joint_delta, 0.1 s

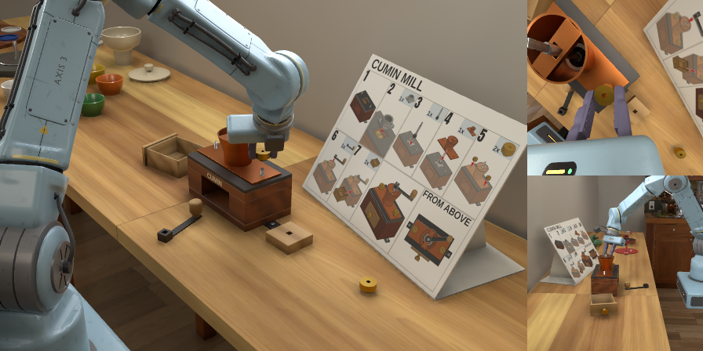R joints -45 36 -57 113 56 67 51, 560 115 142, 27 41 -87, 84 -54 1, 26. Torso joints 516. Base. Camera -148 -772 672, 55 70 -45, 79 -61 1

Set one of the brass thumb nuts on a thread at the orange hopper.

R499509496505512504486474 T499
